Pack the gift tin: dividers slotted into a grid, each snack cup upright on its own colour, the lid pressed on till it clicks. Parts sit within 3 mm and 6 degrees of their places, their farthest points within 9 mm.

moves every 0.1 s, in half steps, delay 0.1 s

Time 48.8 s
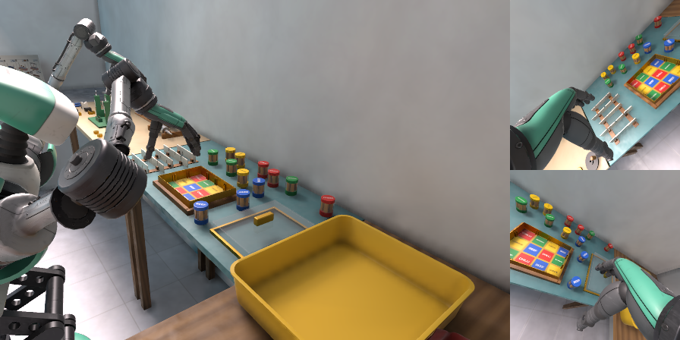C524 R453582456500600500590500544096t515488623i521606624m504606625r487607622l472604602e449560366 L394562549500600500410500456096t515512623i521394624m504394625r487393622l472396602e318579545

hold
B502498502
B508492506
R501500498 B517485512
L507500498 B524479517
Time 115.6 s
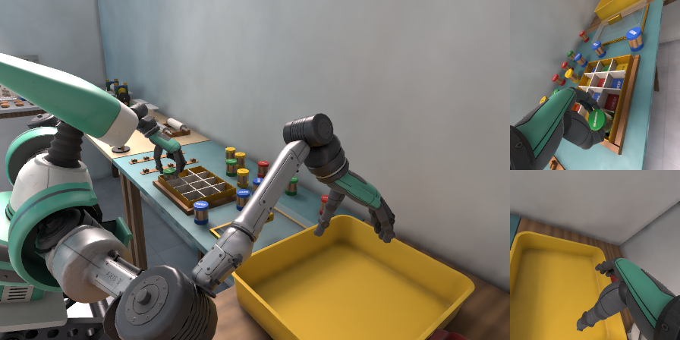C524 R552591387500600500600500508096t515488623i521606624m504606625r487607622l472604602e481587329 L434624520500600499401500511036t514478624i524427625m506427625r489458556l478458551e328595532

hold
Lt500493499i500504500m500503499r500499500
Lt500498500i500501500m500501500r500499500
Lt500501500i500499500m500499500r500501500
Lt500501500i500499500m500499500r500501500
Lt500502500i500498500m500498500
Lt500502500i500498500m500497500
Li500498500m500498500
Lt500502500r500501502l500501501
L500498500t501502500m500499500r500501506l501502505
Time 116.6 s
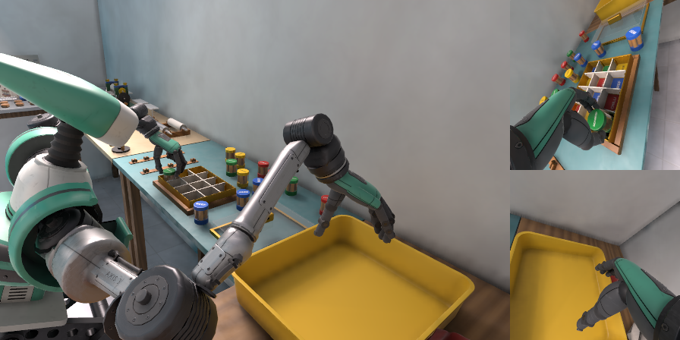C524 R552591387500600500600500508096t515488623i521606624m504606625r487607622l472604602e481587329 L434624520500600499401500511043t514481624i524424625m507424625r490458556l478458551e328595532

L500488500l500501503
L500474500i500499500l501501506
L507456501r500500502l501501504
L520444501t500503500i500497500m500497500r500500502
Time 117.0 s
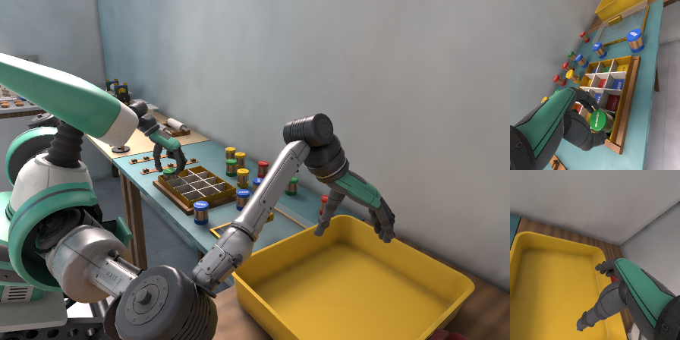C524 R552591387500600500600500508096t515488623i521606624m504606625r487607622l472604602e481587329 L434620520500600500401500511045t515483624i524423625m507423625r490459562l478460556e330594533

L550450505500494500500t500504500i500496500m500496500r500500502
L580466509500488500500r500500502l500500501e581466531
L599482512503484500500r500500502l500500501e591462528
L604492513503482500500e594466521
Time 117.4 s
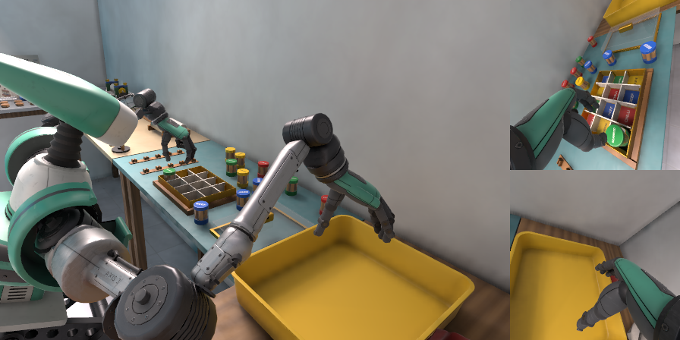C524 R552591387500600500600500508096t515488623i521606624m504606625r487607622l472604602e480586328 L447611521500600499400500506052t515487624i524419625m507419625r490459564l479461559e346587539

L604500513501480498500e598474511
L606498513501480498500e594478505
L605498511501480498500e596476497
L605500511501480498500e597478489
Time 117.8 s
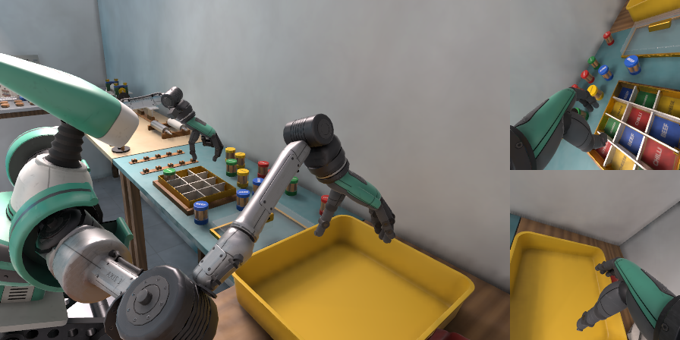C524 R552591387500600500600500508096t515488623i521606624m504606625r487607622l472604602e481587329 L470610523499600500400499491053t515487624i524419625m507419625r490459565l479461559e368582540

L606498513503480497500
L605502514501480498500
L605502514501480498500
L605502511501480498500
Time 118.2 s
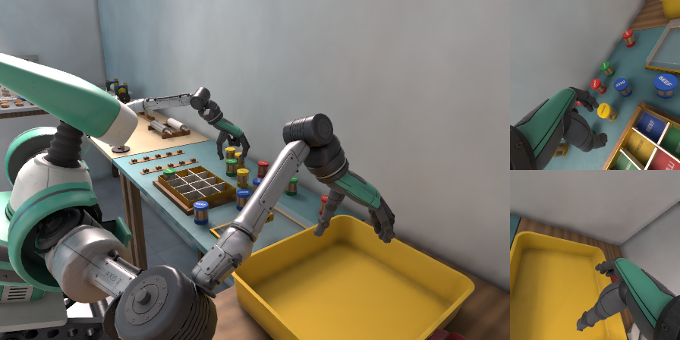C524 R552591387500600500600500508096t515488623i521606624m504606625r487607622l472604602e480587329 L490610525499600500402499479053t515487624i524419625m507419625r490459565l479461559e384579537

L605502511503480497500e597490448
L604504513503482497500e595496438
L592510514503486497500e589506436
L576520511501490498500e578516437
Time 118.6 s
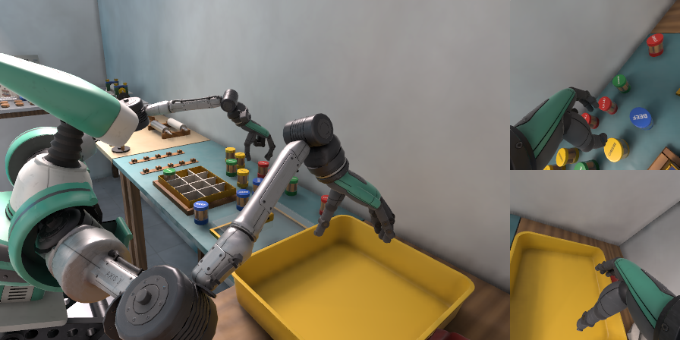C524 R552591387500600500600500508096t515488623i521606624m504606625r487607622l472604602e481587329 L513611528499600500406499465053t515487624i524419625m507419625r490459565l479461559e406577525

L549524507501494498500e550512456
L523522504e521510481
L506514505
hold
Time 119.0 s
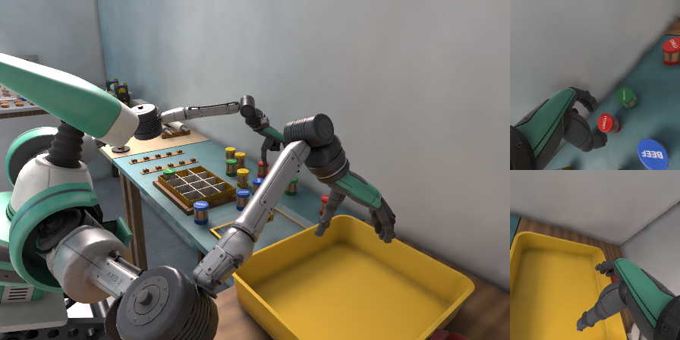C524 R552591387500600500600500508096t515488623i521606624m504606625r487607622l472604602e481587329 L524616529499600500408499461053t515487624i524419625m507419625r490459565l479461559e418580515

hold
hold
hold
L500506500
L501516498
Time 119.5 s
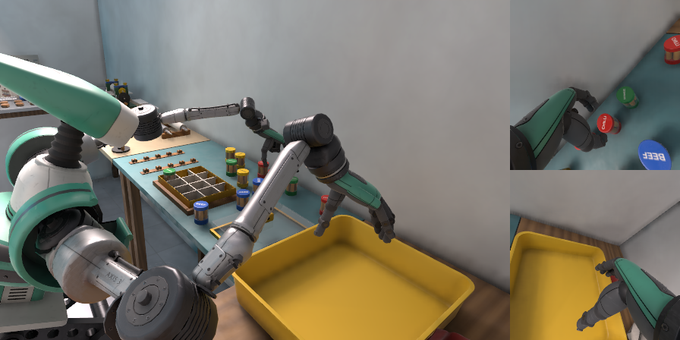C524 R552591387500600500600500508096t515488623i521606624m504606625r487607622l472604602e481587329 L525616529500600500408500461053t515487624i524419625m507419625r490459565l479461559e418581516

L501530498
L501536498t500497500i500503500m500502500
L501532498t500495500i500505500m500505500
L500518500i500505500
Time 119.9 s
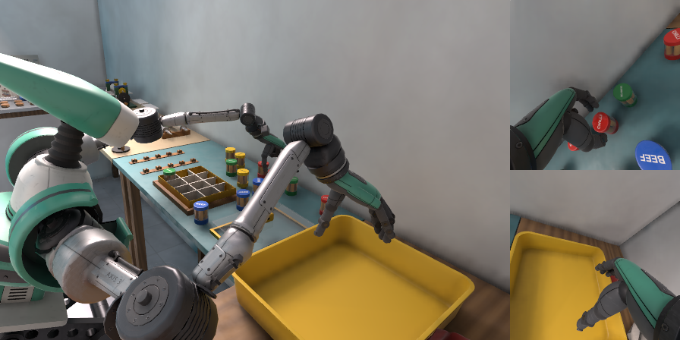C524 R552591387500600500600500508096t515488623i521606624m504606625r487607622l472604602e481587329 L525623529500600500408500461051t515486624i524421625m507420625r490459565l479461559e418584517

L500508500t500496500i500505500m500505500
Lt500496500i500505500m500504500
Li500504500m500504500
Lt500497500i500504500m500504500
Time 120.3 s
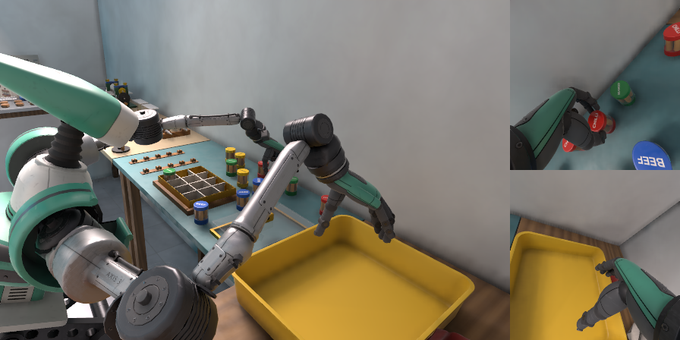C524 R552591387500600500600500508096t515488623i521606624m504606625r487607622l472604602e481587329 L525625529500600500408500461040t515481624i524426625m507425625r490459565l479461559e418584517

Lt500501500i500505500m500500501
Lt500499500i499500500m500501500
L497498500t501493499i499501499m500502499r500500499l500500499
L497488500t501490499i499502500m500504499r500500497l501500497
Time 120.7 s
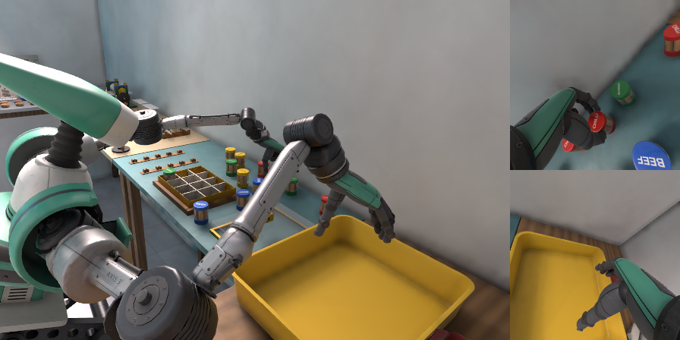C524 R552591387500600500600500508096t515488623i521606624m504606625r487607622l472604602e481587329 L525625529500600500408500461039t515482624i524429625m507427625r490459565l479461559e418584517

L500474500t501493499i500502500m500502499
L498452499t500493499i500504499m500504499r500500497
L493432496r500500497l501500498
L471424491500502500500t500493499i500505499m500505499l500500498
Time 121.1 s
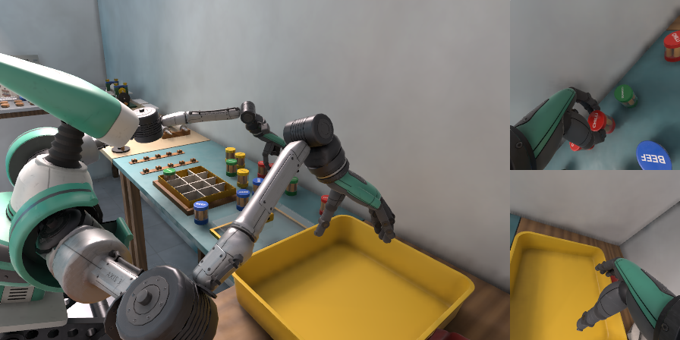C524 R552591387500600500600500508096t515488623i521606624m504606625r487607622l472604602e481587329 L524615529500600500408500461036t515479624i524429625m507427625r490460562l479461556e418581516

L446432487500506500500r500500497l500500498e449460536
L422454482500512500500t500492499l500500498
L407476478500516500500t500490499m499505499r500499497l500499498
L400492474499520502500t500490498i499505499l500499498
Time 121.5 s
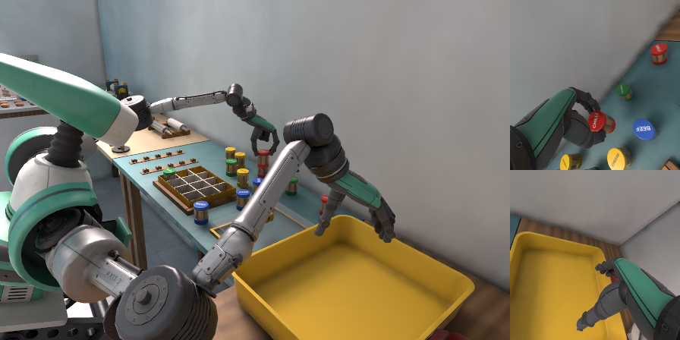C524 R552591387500600500600500508096t515488623i521606624m504606625r487607622l472604602e480587329 L512605526500600501406501466036t515480624i524429625m507428625r490460559l479461554e408575523

L400498474499522502500
L400500474499522502500t501490498r500499499l500499498e407506543
L398500473497520503500r500499499e409506534
L398500473497520503500e410512527
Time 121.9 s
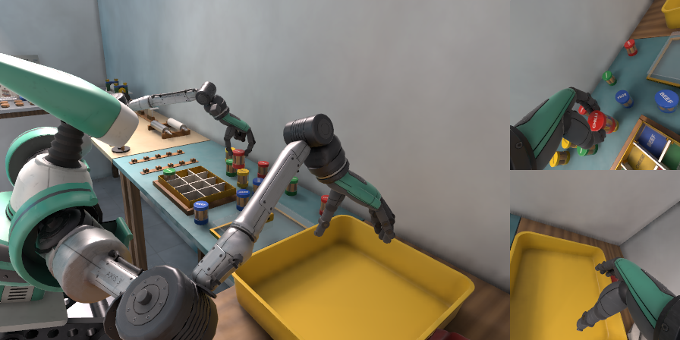C524 R552591387500600500600500508096t515488623i521606624m504606625r487607622l472604602e481587329 L488604520500600501401501483036t515479624i524429625m506428625r490458557l478459551e383577536

L398500473499522502500e412516521
L398500473499522502500r499499499l500499500e412520515
L398502473499520502500e414522510
L398502473499520502500e414524504
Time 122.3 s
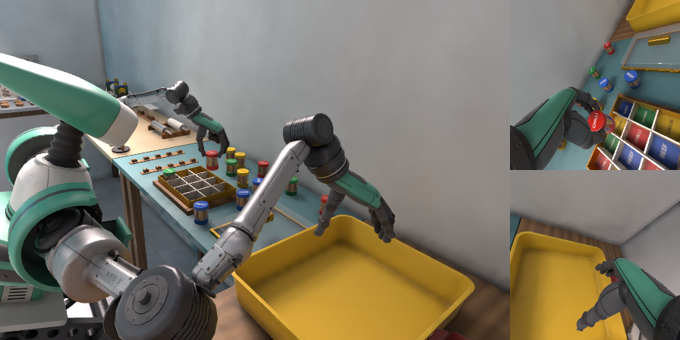C524 R552591387500600500600500508096t515488623i521606624m504606625r487607622l472604602e481587329 L466604514501600501400501498036t515479624i524429625m506428625r490457556l478458551e363581540

L400504474497522503500e414522497
L411508476497518503500
L424510479499512502500
L449514486
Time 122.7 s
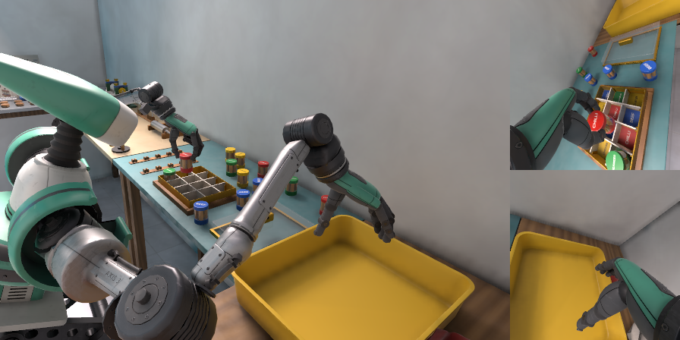C524 R551591387500600500600500508096t515488623i521606624m504606625r487607622l472604602e480587329 L447606509501600501401501510036t515479624i524429625m506428625r489457556l478458551e346585539

L472516493
L488510495
hold
L500500500499500502500
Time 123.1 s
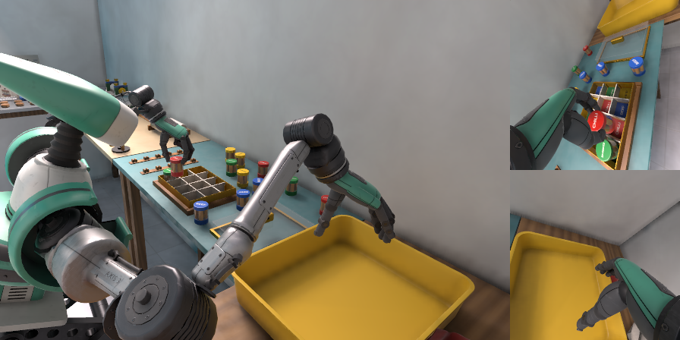C524 R552591387500600500600500508096t515488623i521606624m504606625r487607622l472604602e480587329 L443608508500600500401500511036t515479624i524429625m506428625r489457556l478458551e343587538

hold
hold
hold
L497508500
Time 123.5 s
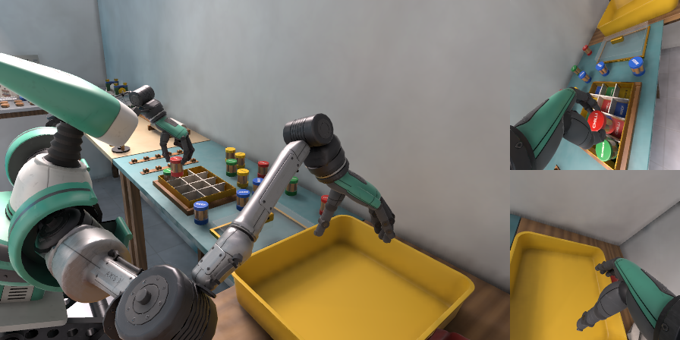C524 R552591387500600500600500508096t515488623i521606624m504606625r487607622l472604602e480587329 L443608508500600500401500511036t515479624i524429625m506428625r489457556l478458551e343587538

L496522499
L496540499
L497554497
L498552499t500490498
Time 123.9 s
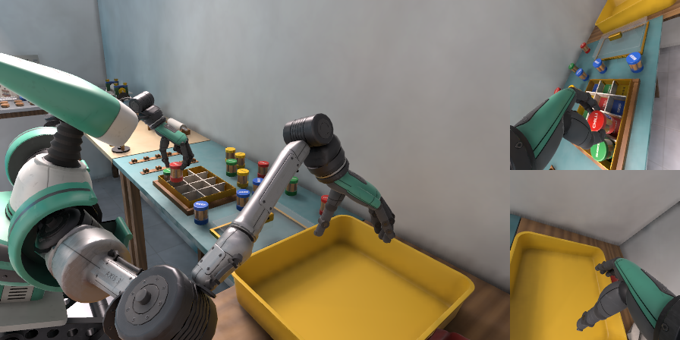C524 R552591387500600500600500508096t515488623i521606624m504606625r487607622l472604602e480587329 L442616508500600500401500511036t515479624i524429625m506428625r489457556l478458551e341590538

L498542499
L500530500
L500518500
L500508500
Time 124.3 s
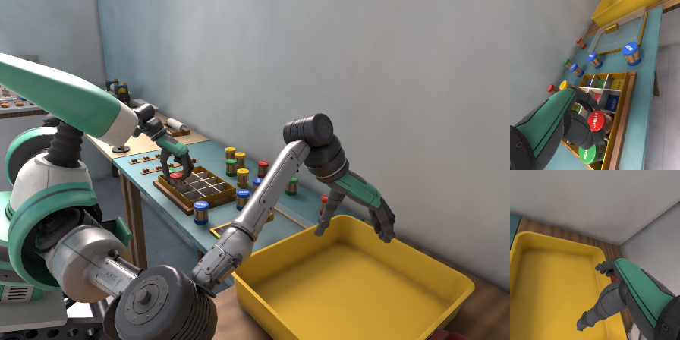C524 R552591387500600500600500508096t515488623i521606624m504606625r487607622l472604602e480587329 L442623508500600500401500511036t515479624i524429625m506428625r489457556l478458551e339591537

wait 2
Lt500495499i500502499m500503499
Lt501500500i500500501m500501500
Lt500501500i500499500m500499500
Lt500501500i500498500m500498500
Lt500502500i500498500m500497500
Lt500503500i500497500m500497500
